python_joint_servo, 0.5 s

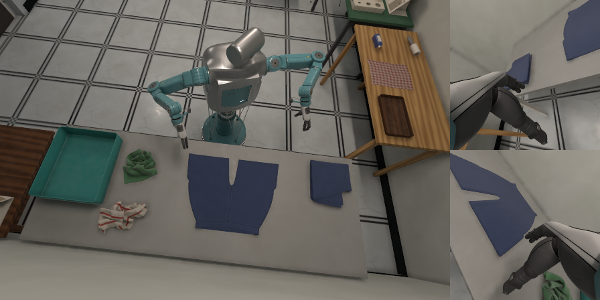R joints -24 58 47 140 63 -82 24, 358 -406 966, 0 0 -100, 100 0 0, 96, tips 15 -12 123, 21 106 124, 4 106 125. L joints 59 89 -50 134 59 -70 59, 431 369 983, 0 0 -100, -99 -15 0, 96, tips 15 12 123, 21 -106 124, 4 -106 125. Torso joints 277. Base. Camera 969 -383 2195, -36 16 -92, 27 96 6
right.servo_j([-0.424, 1.016, 0.818, 2.435, 1.106, -1.428, 0.412])
right.gripper.move(0.096)
right.move_thumb(0.015, -0.012, 0.123)
right.move_index(0.021, 0.106, 0.124)
right.move_middle(0.004, 0.106, 0.125)
left.servo_j([1.037, 1.556, -0.873, 2.335, 1.030, -1.214, 1.025])
left.gripper.move(0.096)
left.move_thumb(0.015, 0.012, 0.123)
left.move_index(0.021, -0.106, 0.124)
left.move_middle(0.004, -0.106, 0.125)
torso.move(0.277)
base.move(0.000, 0.000, 0.000)

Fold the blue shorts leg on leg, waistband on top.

right.servo_j([-0.372, 1.058, 0.718, 2.303, 1.104, -1.323, 0.407])
right.gripper.move(0.090)
right.move_thumb(0.015, -0.006, 0.124)
right.move_index(0.021, 0.101, 0.125)
right.move_middle(0.004, 0.101, 0.125)
left.servo_j([1.053, 1.371, -0.863, 2.369, 1.010, -1.282, 0.925])
left.move_thumb(0.015, 0.009, 0.124)
left.move_index(0.021, -0.103, 0.125)
left.move_middle(0.004, -0.104, 0.125)
